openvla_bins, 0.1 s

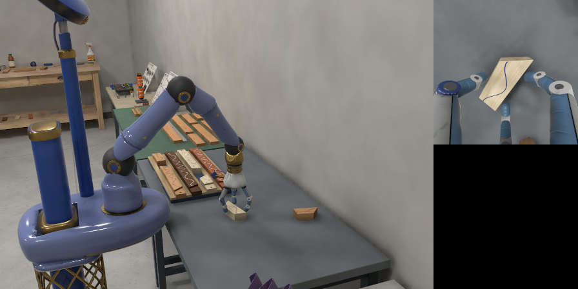R 73 241 1698, 3 95 32, 85 -19 50, 73, tips 0 -44 147, 39 22 147, -38 22 146. Base. Camera 807, -3 -95 -32

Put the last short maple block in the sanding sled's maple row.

128 129 128 128 128 128 130 128 128 128 128 128 128 128 128 128 128 128 128
